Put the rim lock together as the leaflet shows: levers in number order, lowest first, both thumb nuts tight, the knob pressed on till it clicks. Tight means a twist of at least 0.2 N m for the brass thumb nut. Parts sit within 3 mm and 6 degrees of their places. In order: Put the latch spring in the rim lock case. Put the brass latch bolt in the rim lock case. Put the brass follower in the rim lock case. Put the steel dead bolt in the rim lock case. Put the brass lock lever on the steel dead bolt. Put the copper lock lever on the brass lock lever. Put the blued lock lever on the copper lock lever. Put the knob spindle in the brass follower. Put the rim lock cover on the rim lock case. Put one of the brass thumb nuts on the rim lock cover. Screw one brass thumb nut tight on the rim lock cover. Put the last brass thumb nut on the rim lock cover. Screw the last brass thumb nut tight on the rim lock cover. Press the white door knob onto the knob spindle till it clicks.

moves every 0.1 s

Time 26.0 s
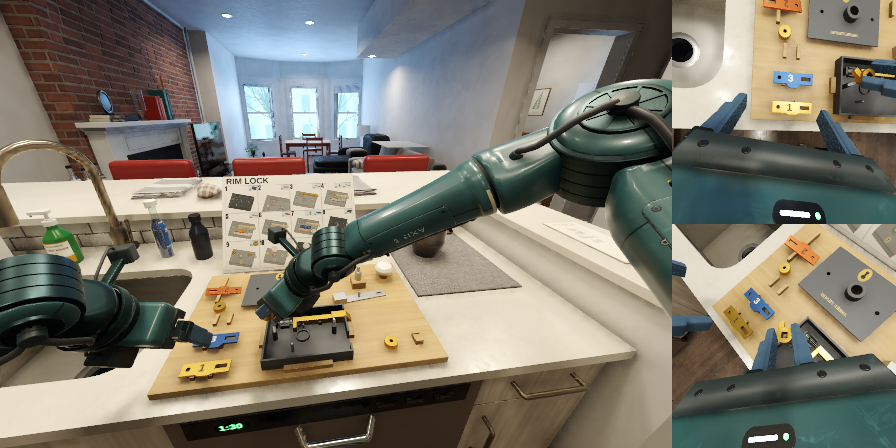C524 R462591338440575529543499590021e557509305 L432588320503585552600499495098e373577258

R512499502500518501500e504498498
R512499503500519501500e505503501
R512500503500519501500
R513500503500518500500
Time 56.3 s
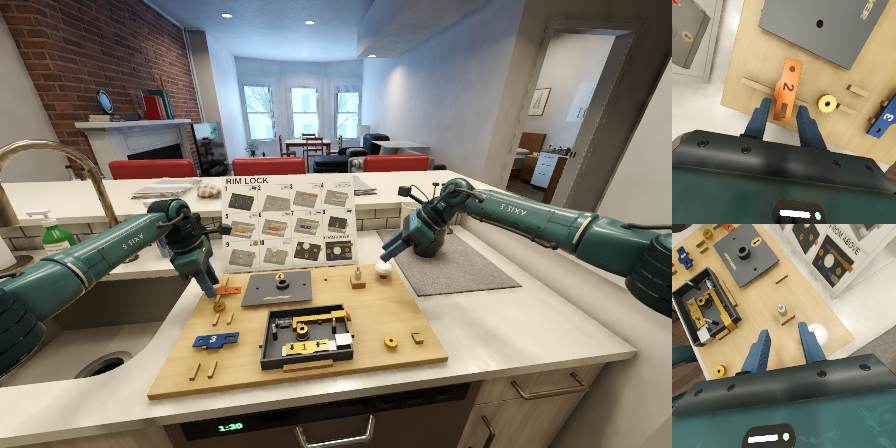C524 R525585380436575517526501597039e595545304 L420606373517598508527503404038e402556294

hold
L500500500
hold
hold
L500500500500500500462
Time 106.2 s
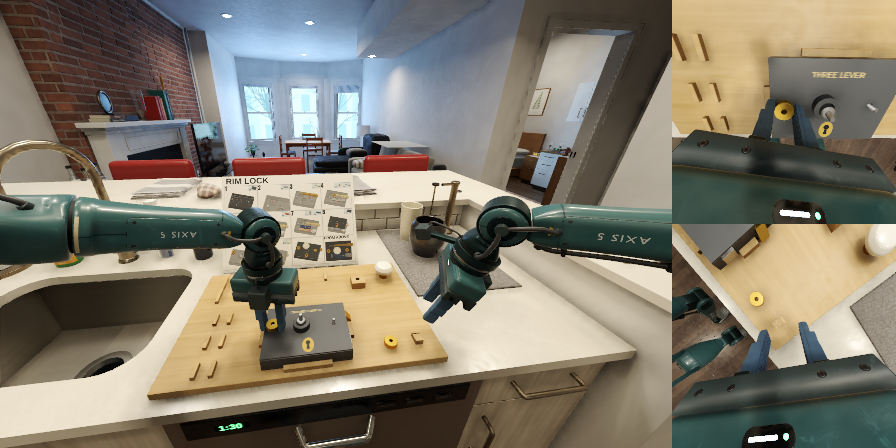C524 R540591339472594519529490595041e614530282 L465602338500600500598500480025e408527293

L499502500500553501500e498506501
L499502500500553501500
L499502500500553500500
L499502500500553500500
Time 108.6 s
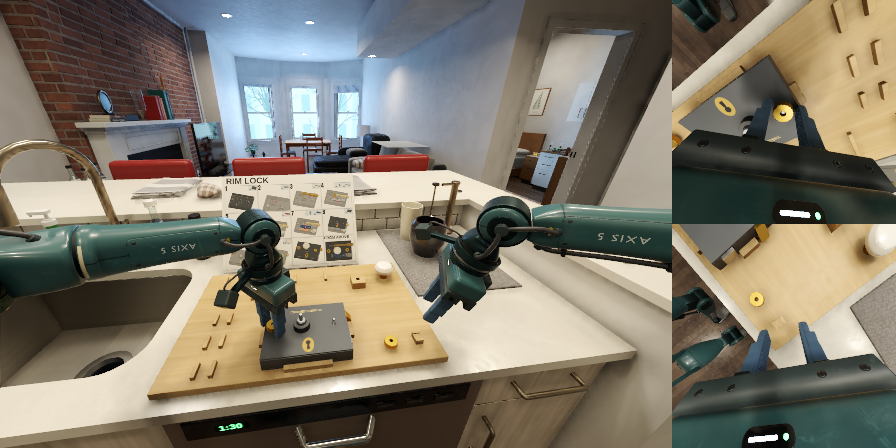C524 R540591339472594519529490595041e614530282 L465603338499600500422500563034e404539294

hold
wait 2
L501500500500497500500
L501500500500478500500
L500500501500457499500
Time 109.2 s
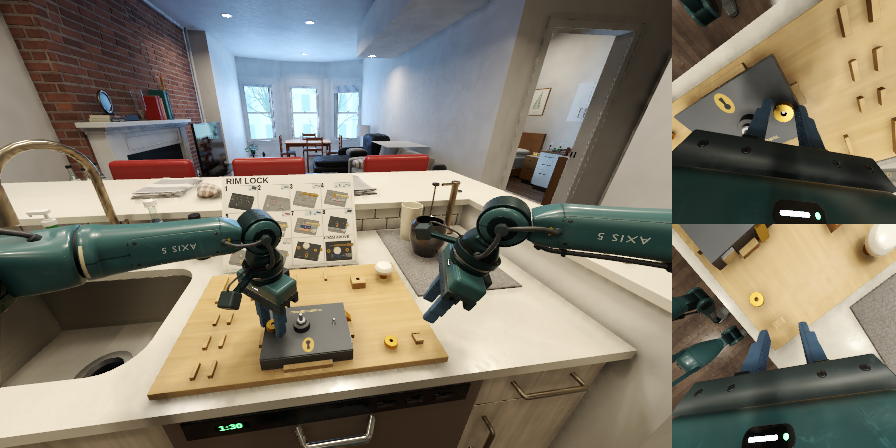C524 R540591339472594519529490595041e614530282 L465603338499600500414499552034e405539294

L500500501500447499500e500495499
L500500500499445500500
L501499500499445500500
L500500500500446500500
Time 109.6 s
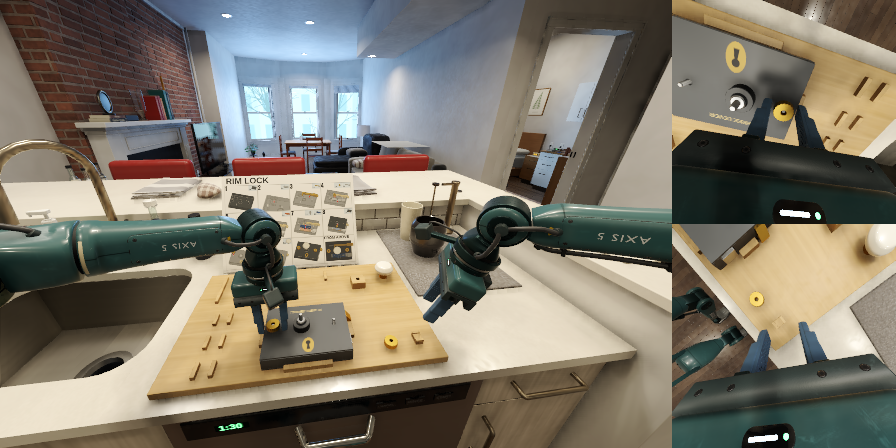C524 R540591339472594519529490595041e614530282 L465603338499600500404499473034e405537294

L500500500500446500500e501493499
L500500500500446500500
L501500500500445500500
L501500500500445499500
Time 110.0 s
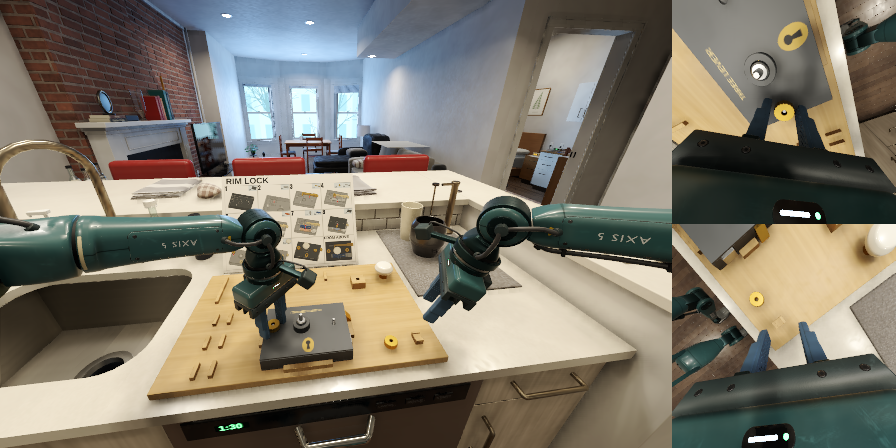C524 R540591339472594519529490595041e614530282 L465603338499600500454500411034e406534294

L500500500500446499500e502492499
L499500500499446500500
L500500500499445500500
L500499500500445500500
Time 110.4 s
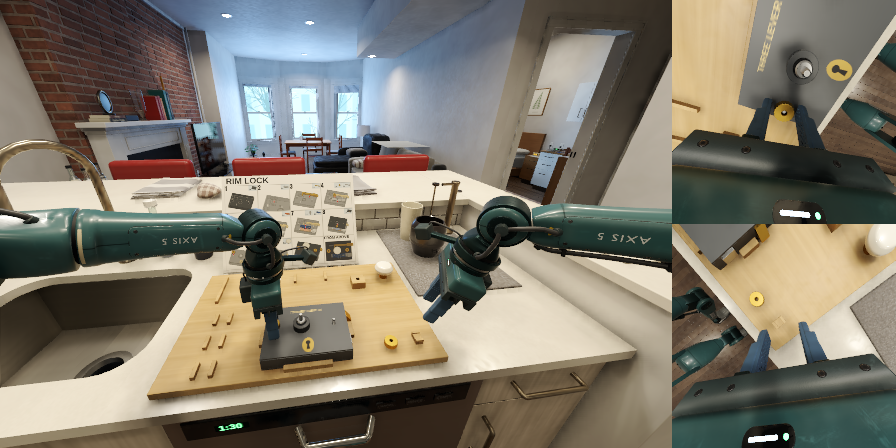C524 R540591339472594519529490595041e614530282 L465603338499600500534500406034e407531294

L500500500500446500500
L501500500500446500500e504490499
L501500500500446500500
L501499500500445499500
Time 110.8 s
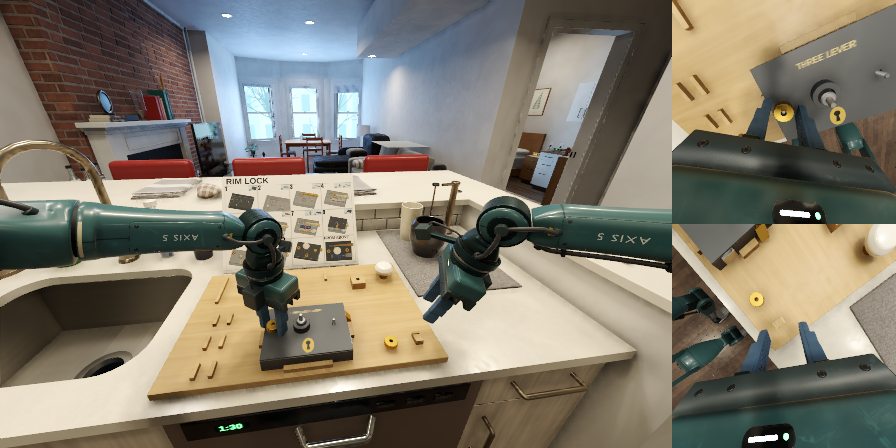C524 R540591339472594519529490595041e614530282 L465603338499600500592501461034e408528293

L500500500499445499500
L500500500499446500500e505490498
L500500500499446500500
L500499500500446500500
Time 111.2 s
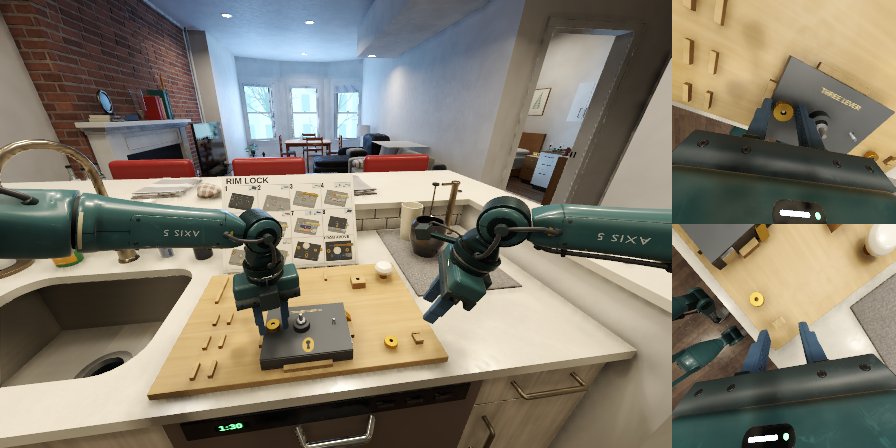C524 R540591339472594519529490595041e614530282 L465603338500600500591500541034e410524292

L500500500500446500500
L501500500500445500500
L501500500499445500500e509488498
L500500500499446500500
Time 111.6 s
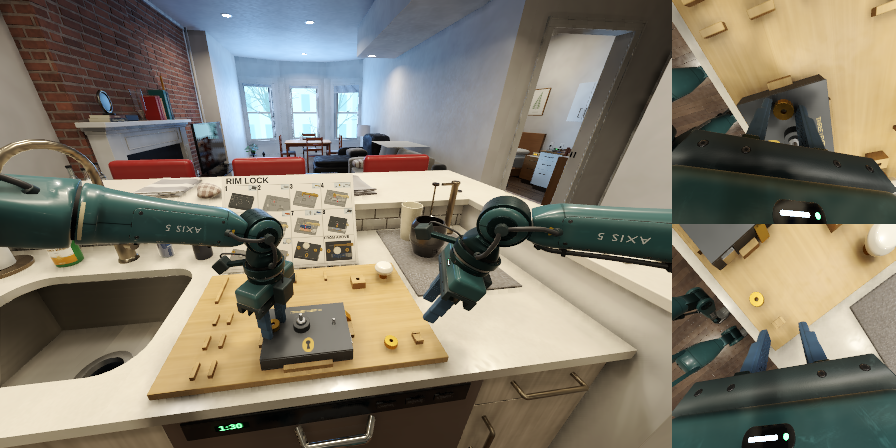C524 R540591339472594519529490595041e614530282 L465603338499600500531500595034e413520292

L500500500499446500500
L500500500500450499500
L500500500500468500500
hold
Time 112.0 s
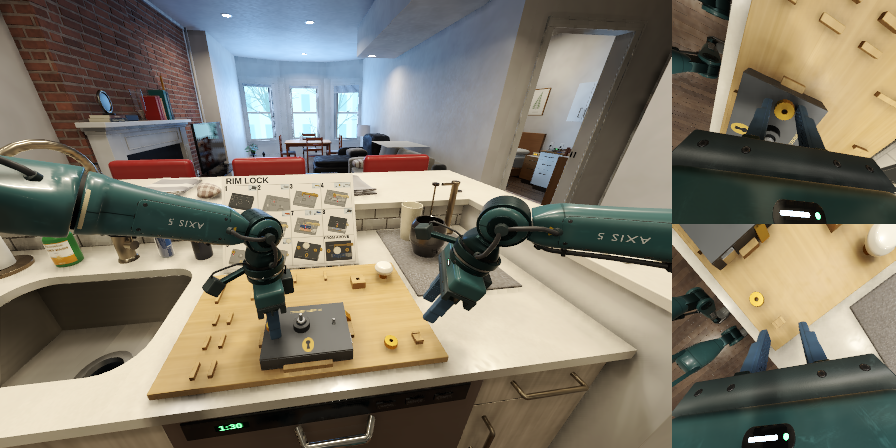C524 R540591339472594519529490595041e614530282 L465603338500600500464500593034e416516291

L500500500
hold
L500500500500500500466
hold
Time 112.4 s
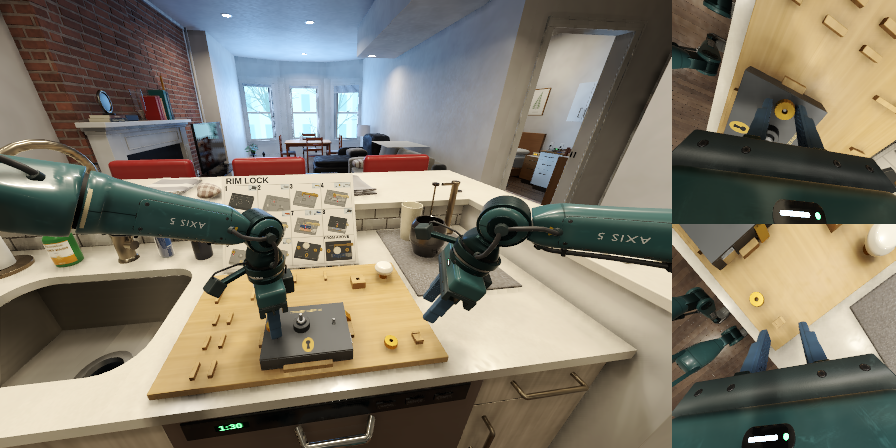C524 R540591339472594519529490595041e614530282 L465603338499600500463500593028e416516291

hold
hold
L500500499500504500500
L500500499500523500500
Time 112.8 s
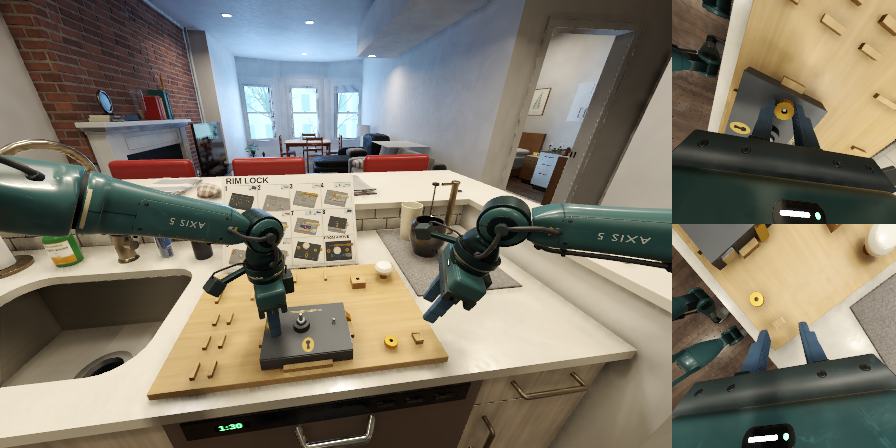C524 R540591339472594519529490595041e614530281 L465603338499600500469500595026e416516291

L500500499500543500500
L500500500500553500500
L499500500501555500500
L499500501501554500500
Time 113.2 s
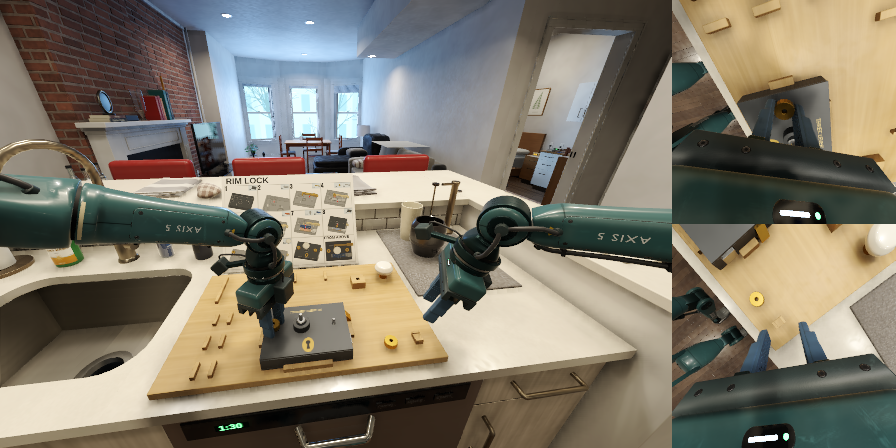C524 R540591339472594519529490595041e614530282 L465603338500600500546501589026e412521292

L499500501501554500500e495508502
L499500501501554500500
L499500502501554500500
L500500502501555500500
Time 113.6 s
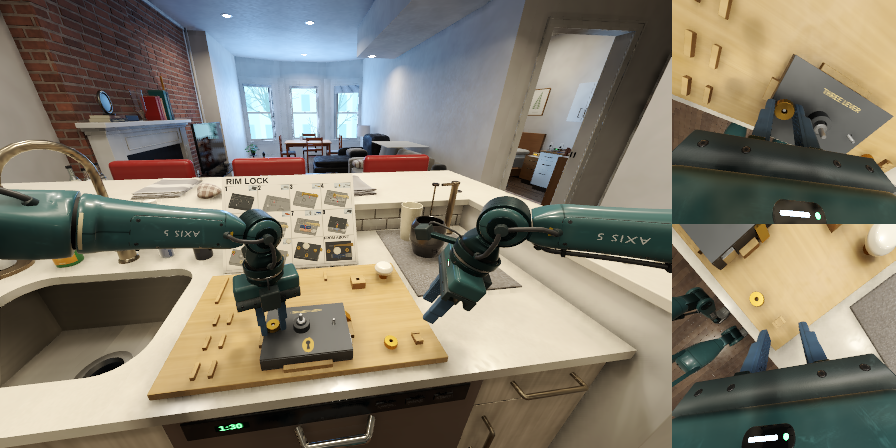C524 R540591339472594519529490595041e614530282 L465603338499600499596501527026e410525293

L500500502501555500500
L500500502501554499500
L500500502501554499500e496506500
L501500502501555499500
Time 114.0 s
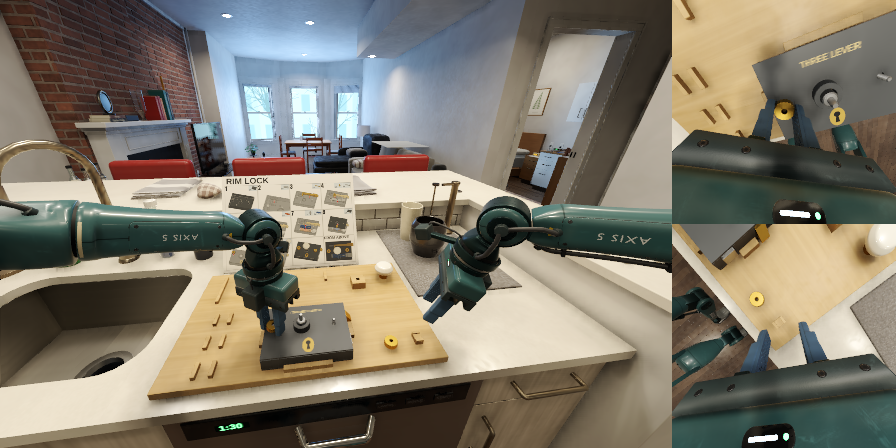C524 R540591339472594519529490595041e614530282 L465603338499600499585500448026e408529293

L501500502501555499500
L501500502501554499500
L502500502501554499500
L502500501501555499500e498504500
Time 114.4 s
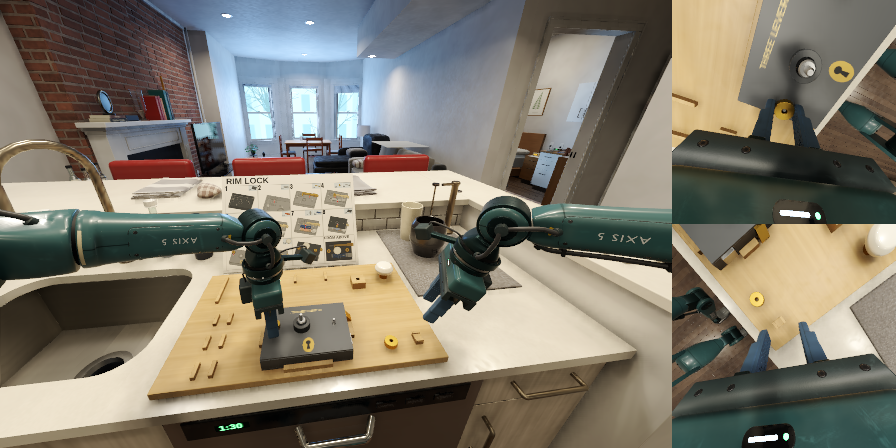C524 R540591339472594519529490595041e614530282 L465603338499600499520500402026e406532294

L502500501501555499500
L502500500501555499500
L502500500501555500500
L502501500500555500500
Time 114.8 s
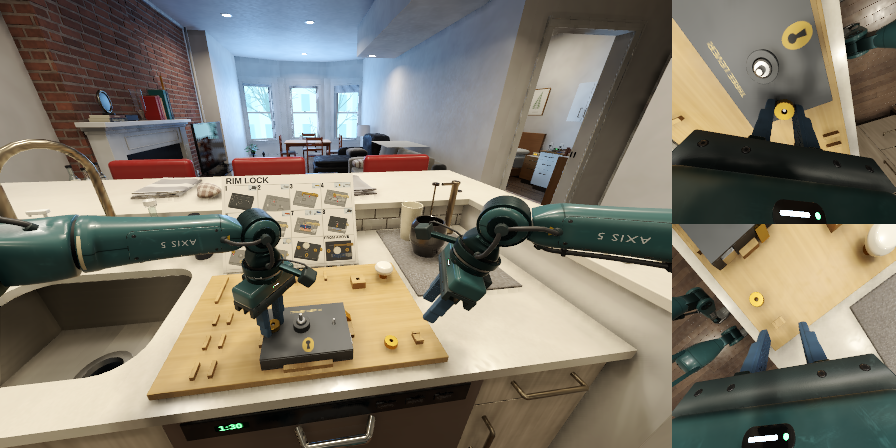C524 R540591339472594519529490595041e614530281 L465603338499600500441499419026e406535294

L501501499500555500500
L501501499500554499500e498504500
L501501499500554500500
L500501498500555500500
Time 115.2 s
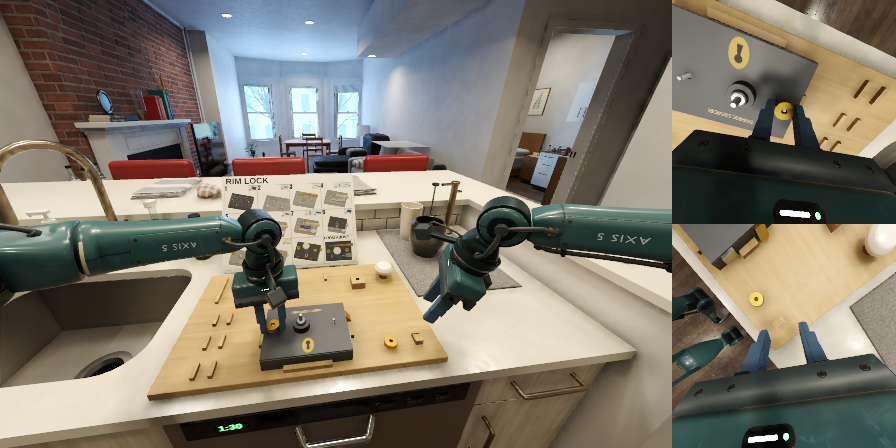C524 R540591339472594519529490595041e614530281 L465603339499600500401499489026e405537294

L500501498500555500500
L500501498500554500500
L499501498500551500500e499502500
L499501498500532500500
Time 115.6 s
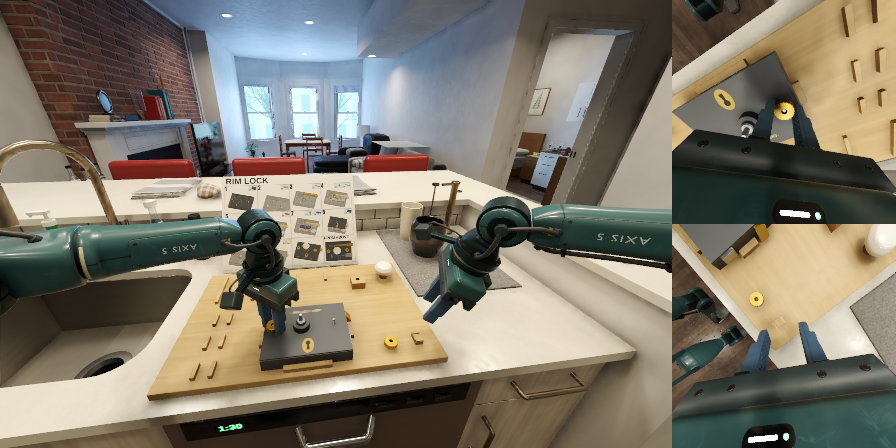C524 R540591339472594519529490595041e614530281 L465603338500600500420500560026e404539294

hold
hold
L498501499499500501500
hold
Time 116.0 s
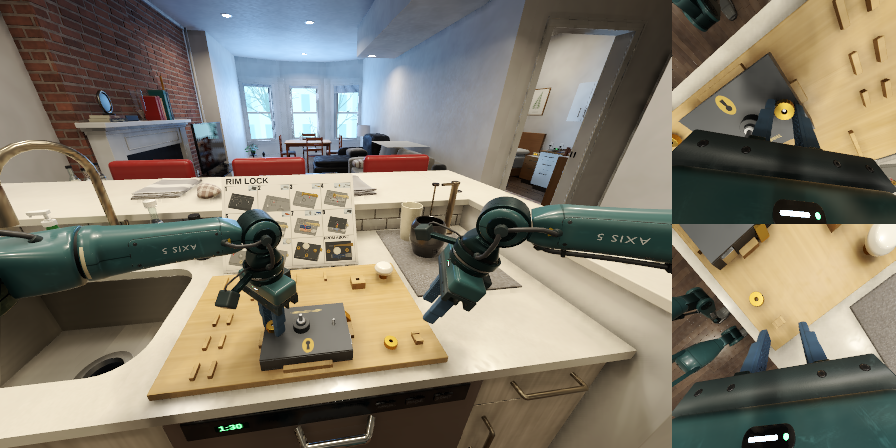C524 R540591339472594519529490595041e614530282 L465603339500600500423500564026e404539294

hold
L498501499500499500510
L498501499500499500509
hold
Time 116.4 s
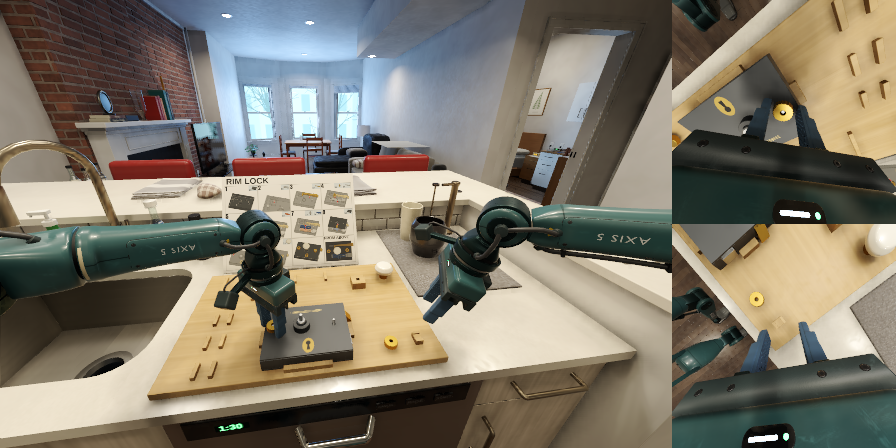C524 R540591339472594519529490595041e614530282 L465603338500600500423500563034e404539294

L500500499
R500500500 L500500499499496500500
L500500500499477500500
L500500500500457500500
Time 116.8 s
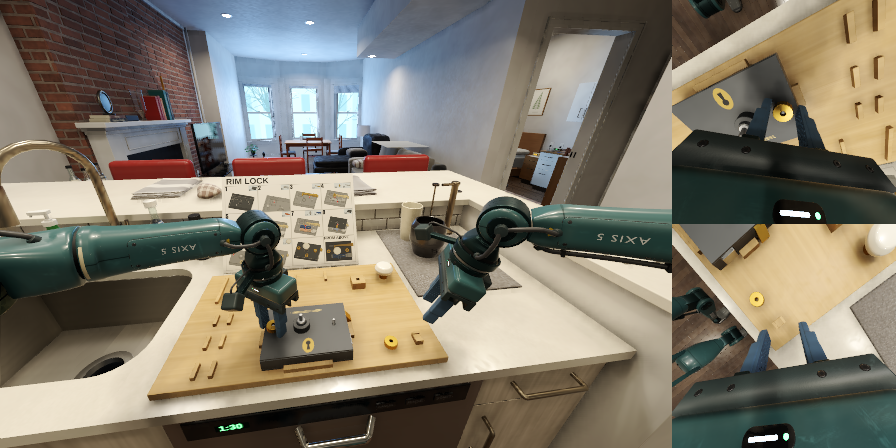C524 R540591339472594519529490595041e614530282 L465603338500600500414500551035e404539294

L501500500500448500500
L500499500500446500500e501493499
L500499501499445500500
L500500500499445500500
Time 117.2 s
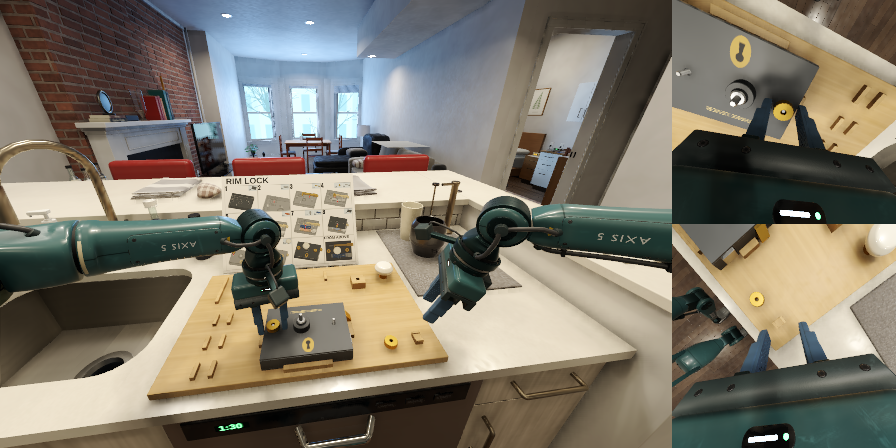C524 R540591339472594519529490595041e614530282 L465603338500600500404500473035e405537294

L501500500500445500500
L501500500500446500500
L500500500500446500500e502492499
L500500500500445500500
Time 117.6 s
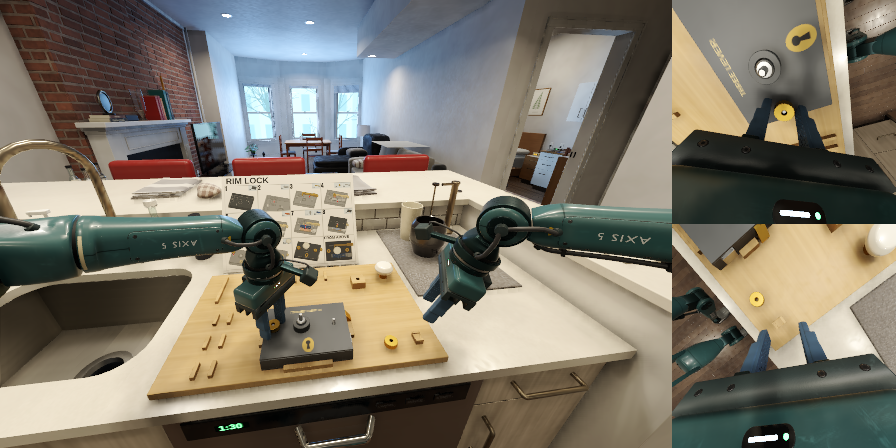C524 R540591339472594519529490595041e614529282 L465603338499600500464500407035e406535294

L500500500500445499500
L500500500500446499500
L500500500499446500500e503491499
L501500500499445500500
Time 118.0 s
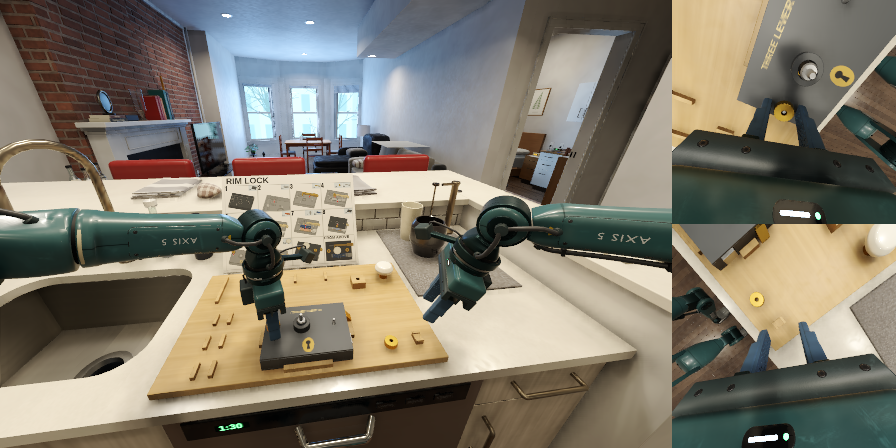C524 R540591339472594519529490595041e614530282 L465603338499600500544500410035e407532294

L501499500500445500500
L500500500500446500500
L500500500500446500500
L500500500500446500500
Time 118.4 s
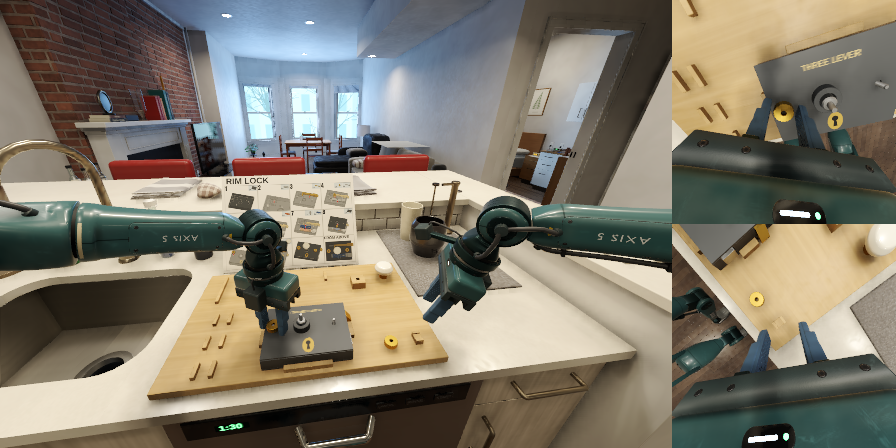C524 R540591339472594519529490595041e614530282 L465603338499600500596501471035e408529293

L500500500499446500500e505490499
L500500500499445499500
L501499500500445499500
L500500500500446500500
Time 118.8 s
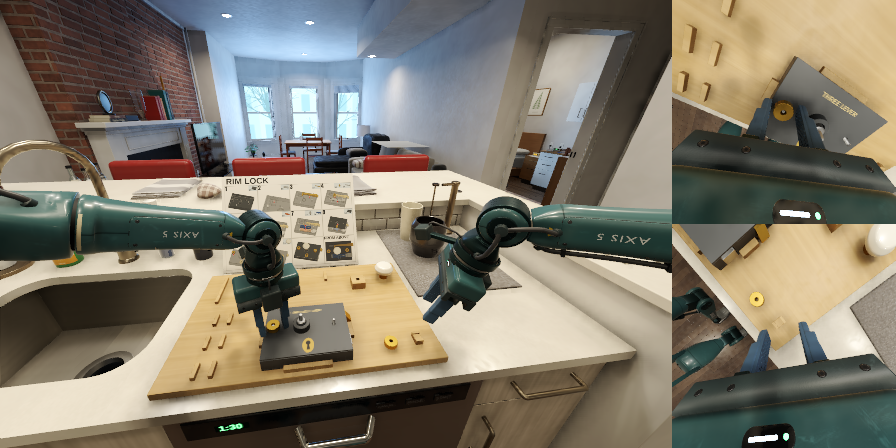C524 R540591339472594519529490595041e614530282 L465603338500600500586500551035e409525293

L500500500500446500500
L500500500499445500500e508488498
L501499500499445500500
L501500500499446500500
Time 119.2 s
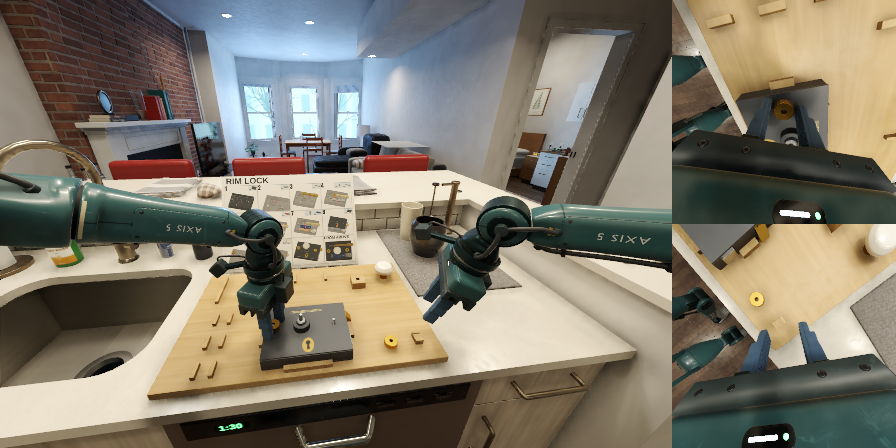C524 R540591339472594519529490595041e614530282 L465603338499600500530500595035e412520292

L501500500500446500500
L500500500500449500500
L500500500500468500500
hold
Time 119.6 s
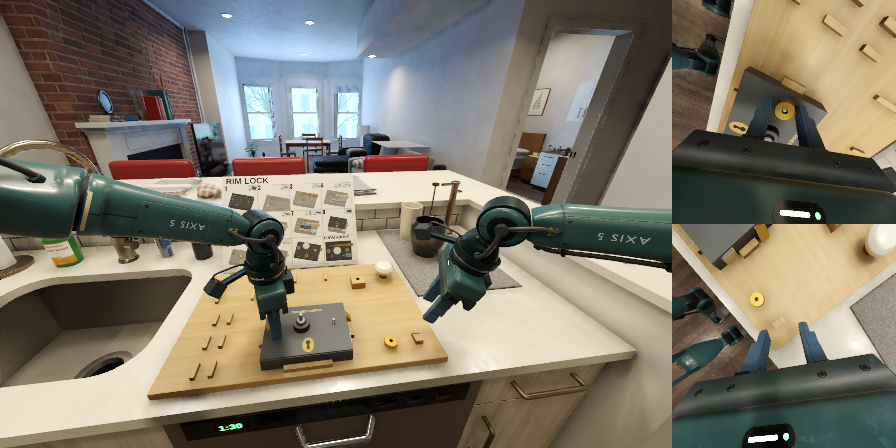C524 R540591339472594519529490595041e614530282 L465603338499600500462499593035e416516291

hold
hold
L500500499500500499466
hold
L500500500
